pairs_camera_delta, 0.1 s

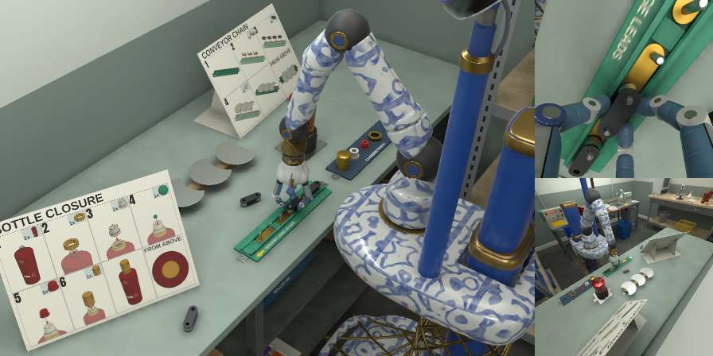R 70 67 1831, 1 77 63, -81 -37 46, 28, tips 0 -25 146, 17 12 145, -17 12 145. Base. Camera 1253, 0 -77 -64

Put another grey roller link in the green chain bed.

position x=+0 y=+0 z=+0 grip=+20 thumb thumb_x=+0 thumb_y=-9 thumb_z=+0 index index_x=+10 index_y=+4 index_z=+1 middle middle_x=-11 middle_y=+5 middle_z=+1
